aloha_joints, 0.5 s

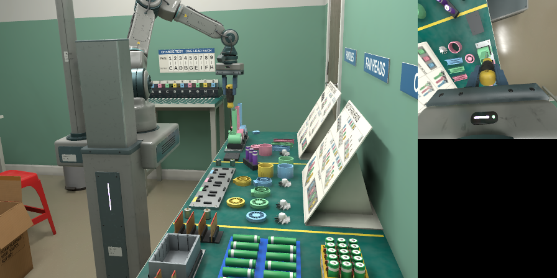R joints -11 39 -71 111 42 63 113, 401 -293 1058, -1 2 -100, 19 98 1, 31. Torso joints 583. Base. Camera -1285 -549 1285, 95 20 -24, 20 -98 -4
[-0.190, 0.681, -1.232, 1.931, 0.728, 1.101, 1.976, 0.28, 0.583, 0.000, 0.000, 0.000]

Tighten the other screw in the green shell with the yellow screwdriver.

[-0.269, 0.874, -1.431, 1.944, 0.935, 1.251, 2.876, 0.00, 0.583, 0.000, 0.000, 0.000]
